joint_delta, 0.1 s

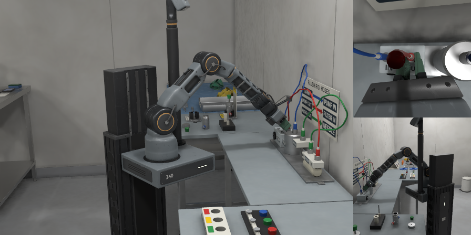R joints -79 40 91 -59 12 69, 212 616 107, 30 62 -72, 90 -43 0, 14. Torso joints 505. Base. Camera 1571 -1024 665, -78 58 -23, 60 80 -4

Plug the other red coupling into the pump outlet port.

R500498502486499514522 B500500500
